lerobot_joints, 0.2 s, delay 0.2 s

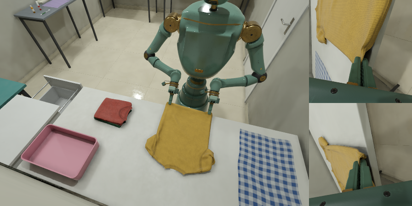R joints 9 37 -61 119 -3 -80 8, 378 -150 31, 77 2 -64, -64 1 -77, 3. L joints 14 35 -67 117 -2 -86 13, 379 139 26, 77 1 -64, -64 0 -77, 3. Torso joints 387. Base. Camera 1112 9 964, -58 -23 -78, -32 95 -3
{"right_j1.pos": 9.5, "right_j2.pos": 37.0, "right_j3.pos": -61.0, "right_j4.pos": 118.7, "right_j5.pos": -3.5, "right_j6.pos": -80.1, "right_j7.pos": 8.3, "right_grip.pos": 3, "left_j1.pos": 14.1, "left_j2.pos": 35.4, "left_j3.pos": -67.1, "left_j4.pos": 116.5, "left_j5.pos": -2.1, "left_j6.pos": -85.8, "left_j7.pos": 13.2, "left_grip.pos": 3, "t1.pos": 386.8, "forward.pos": 0.0, "left.pos": 0.0, "turn_left.pos": 0.0}

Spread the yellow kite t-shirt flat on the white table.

{"right_j1.pos": 8.9, "right_j2.pos": 37.0, "right_j3.pos": -61.2, "right_j4.pos": 118.9, "right_j5.pos": -4.0, "right_j6.pos": -80.2, "right_j7.pos": 8.5, "right_grip.pos": 1, "left_j1.pos": 13.6, "left_j2.pos": 35.3, "left_j3.pos": -67.3, "left_j4.pos": 116.6, "left_j5.pos": -2.6, "left_j6.pos": -85.8, "left_j7.pos": 13.5, "left_grip.pos": 2, "t1.pos": 386.9, "forward.pos": -0.1, "left.pos": 0.0, "turn_left.pos": 0.0}
